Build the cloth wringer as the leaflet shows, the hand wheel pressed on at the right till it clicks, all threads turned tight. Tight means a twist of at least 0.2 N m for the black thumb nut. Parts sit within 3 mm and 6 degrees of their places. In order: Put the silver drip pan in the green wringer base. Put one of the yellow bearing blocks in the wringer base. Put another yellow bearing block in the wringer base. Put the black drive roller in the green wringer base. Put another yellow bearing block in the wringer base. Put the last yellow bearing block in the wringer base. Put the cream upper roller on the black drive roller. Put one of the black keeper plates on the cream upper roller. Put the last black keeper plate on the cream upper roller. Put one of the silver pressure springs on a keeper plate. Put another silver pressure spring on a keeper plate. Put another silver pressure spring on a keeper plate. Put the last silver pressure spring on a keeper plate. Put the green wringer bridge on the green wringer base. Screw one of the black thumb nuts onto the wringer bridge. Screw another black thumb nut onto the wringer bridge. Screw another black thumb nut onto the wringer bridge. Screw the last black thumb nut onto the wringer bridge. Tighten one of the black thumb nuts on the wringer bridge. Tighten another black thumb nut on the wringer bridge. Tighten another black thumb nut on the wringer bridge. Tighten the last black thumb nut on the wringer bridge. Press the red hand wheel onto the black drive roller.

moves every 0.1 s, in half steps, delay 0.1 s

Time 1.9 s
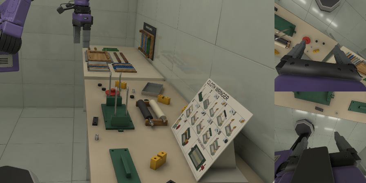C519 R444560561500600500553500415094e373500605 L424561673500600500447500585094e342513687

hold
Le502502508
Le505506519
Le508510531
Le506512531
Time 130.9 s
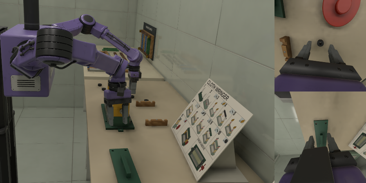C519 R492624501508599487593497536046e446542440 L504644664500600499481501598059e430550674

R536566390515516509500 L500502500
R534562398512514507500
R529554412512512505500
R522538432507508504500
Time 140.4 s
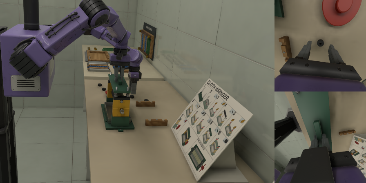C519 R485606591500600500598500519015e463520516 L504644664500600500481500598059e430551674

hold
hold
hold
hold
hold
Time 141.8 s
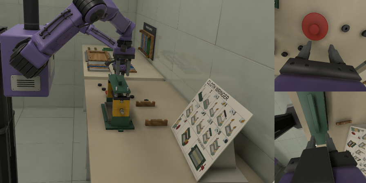C519 R491594573500600501598500519036e461515497 L479638679501600500455500589059e403548687

R541476363498500500503e479506388 L396534554499468502500
R541476363e476512391 L421532539500476502500
R543478361e471518396 L447526526500482502500
R543478361e469522403 L470516514
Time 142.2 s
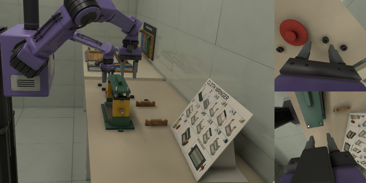C519 R498589550501600500598499519043e458516478 L462642689501600499438501579059e381565691

R543478361e468526407
R543476363e468530415
R541478363498500500503
R538480375
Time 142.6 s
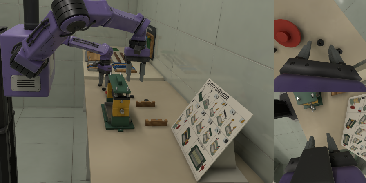C519 R505585527500600501598500519043e453520462 L458644690500600500435500576059e376573690

R533482388 L500500500
R526486415
R518490442
R510496468
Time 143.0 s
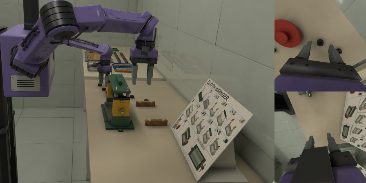C519 R511582508500600501598500519046e448525452 L458644690500600500435500576059e376573690

hold
hold
hold
L500510500
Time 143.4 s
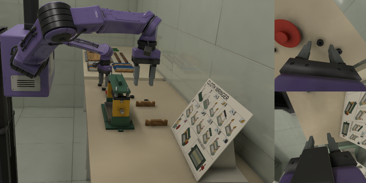C519 R512582504500600500598500519046e447525451 L458645690500600500435500576059e376573690

L500520500
L500534500
L500542500
L500538500
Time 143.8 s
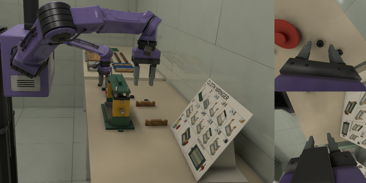C519 R512582504500600500598500519046e447525451 L458647690500600500435500576059e377571691

L500528500
hold
hold
hold
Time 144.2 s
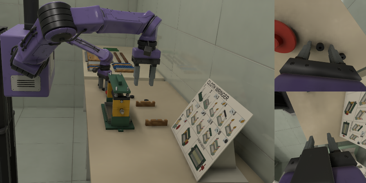C519 R512582504500600500598500519046e447525451 L458653690500600500435500576059e380566691

L500500500500500500460
L500500500500500500460
L500500500500500500460
L500500500500500500490
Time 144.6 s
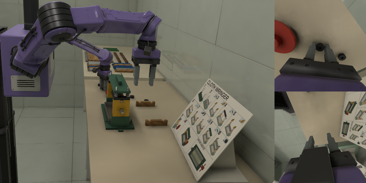C519 R512582504500600500598500519046e447525451 L458653690500600500435500576026e380566691

L500498500500500500490
L500488500500500500490
L501472498
L503450487
L505430472
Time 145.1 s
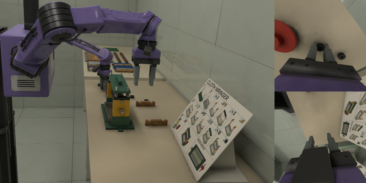C519 R512582504500600500598500519046e447525451 L458651690500600500435500576025e379568691

L510418444
L516410419
L520410400
L521410389
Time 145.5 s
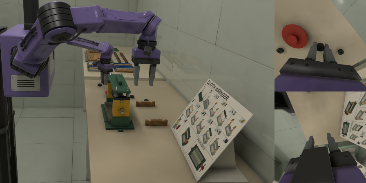C519 R512582504500600500598500519046e447525451 L460639683500600500435500576025e377571691

L522410385e549414500
L522410383e556404492
L521412381e560400485
L522412383
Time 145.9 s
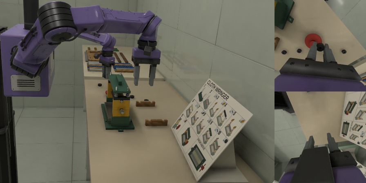C519 R512582504500600500598500519046e447525451 L464623664500600501435500576025e385557691

L524410382
L524412382
L523414381e565404446
L523420379e563412440
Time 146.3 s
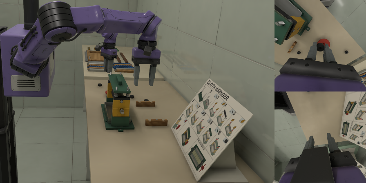C519 R512582504500600500598500519046e447525451 L468609645500600501435500576025e395539685

L523432374e566420434
R500498500 L527448371e570426426
L527468365e577438420
L528486361
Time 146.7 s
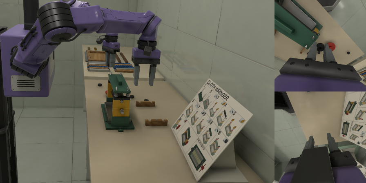C519 R512582504500600500598500519046e447525451 L471597625500600501435499576025e406525675

L529500354
L528508352
L528514352
L528514352e577486389
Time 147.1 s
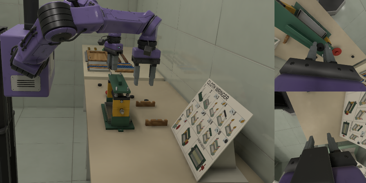C519 R512581504500600500598500519046e447525451 L476595602500600501435499576025e420516659

L528516352e575498388
L528516352e568506388
L527514363e559512390
L524512378e547516401
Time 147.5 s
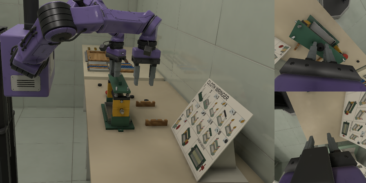C519 R512581504500600500598500519046e447525451 L481597578500600501435499576025e432514640

L517510407e532516424
L510506435e520512447
L505504464e511508470
hold
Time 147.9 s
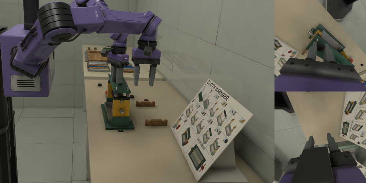C519 R512582504500600500598500519046e447525451 L484599561500600501435499576025e438517626

hold
hold
hold
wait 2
L500506500
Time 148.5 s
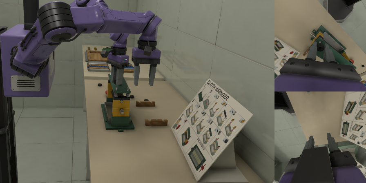C519 R512581504500600500598500519046e447525451 L485599559500600500435500576025e439517624

L502512500
L502518500
L502520500
L500520500
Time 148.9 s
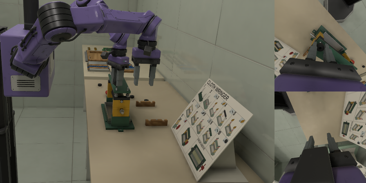C519 R512581504500600500598500519046e447525451 L485601558500600500435500576025e440518624

L498516500
hold
L500504500
hold
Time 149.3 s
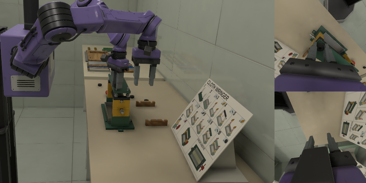C519 R512581504500600500598500519046e447525451 L485604559500600500435500576025e440518623

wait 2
L500502500
L500506500
L500508500
L498510500500508500500
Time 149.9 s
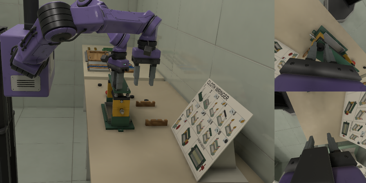C519 R512581504500600500598500519046e447525451 L485604559500600500435500576025e440519623

L500506500500546500500e517520516
L500504498500590500500
L500504500500622500500e533550539
L500504500500638500500
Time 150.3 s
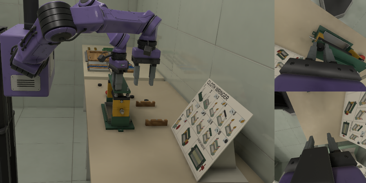C519 R512581504500600500598500519046e447525451 L485605559500600500461500592025e442521625

L500504500500642500500e533562539
L500504500500644500500
L500504500500644500500e528564530
L500504500500636500500
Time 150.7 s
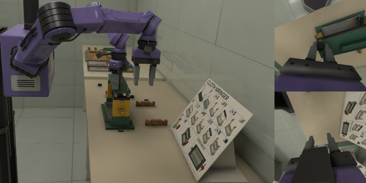C519 R512581504500600500598500519046e447525451 L485605559500600500540500592025e447530631

L500504500500598500500
hold
L500504500500520500500
hold
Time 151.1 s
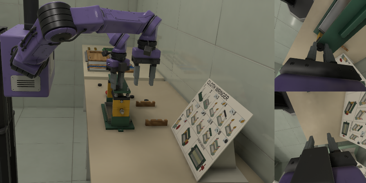C519 R512581504500600500598500519046e447525451 L485605559500600500580500560025e450537634

hold
hold
L500504500500500500514
hold
hold
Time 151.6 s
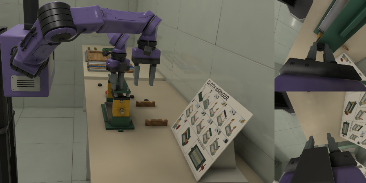C519 R512581504500600500598500519046e447525451 L485605559500600500581500558034e450537634

hold
hold
hold
L498474507e496494507
L496452517e488482518
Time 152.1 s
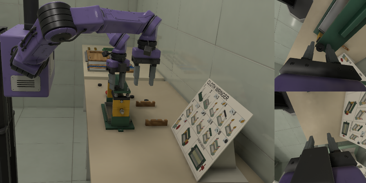C519 R512581504500600500598500519046e447525451 L485605559500600500581500558039e451537634

L488438549e475474546
L480440582500498500500e459472574
L473444612e447476598
L469450628e435484608
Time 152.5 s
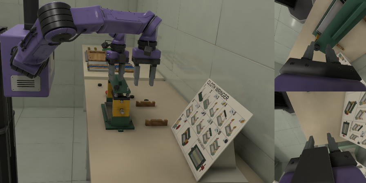C519 R512582504500600500598500519046e447525451 L483596567501600500581500559039e447534641

L466460635500498502500e427492610
L464470635500498502503e422502607
L466488635502498501500e421516601
L466504633502496501503e420530597
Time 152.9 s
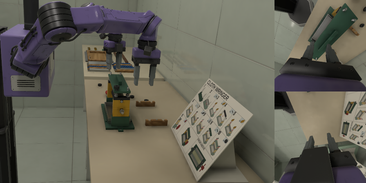C519 R512581504500600500598500519046e447525451 L478589589501600499580500560042e435532659

L468528632
L467544630500498502503
L467558630500498502500
L467564628
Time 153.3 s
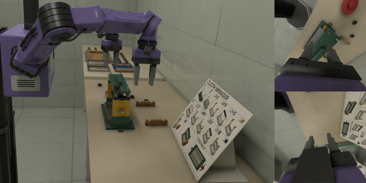C519 R512581504500600500598500519046e447525451 L473593611501600499579500561047e421538675

L467568628502498501500e406574561
L467568628502498501505
L467568628
L467568630502498501503
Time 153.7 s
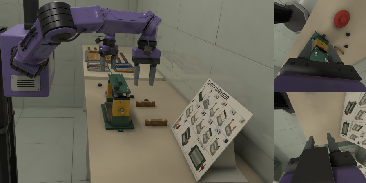C519 R512581504500600500598500519046e447525451 L467604633501600499578500562052e405550687

L467568628
L469568628502498500500
L467568628
L467568628500496502504
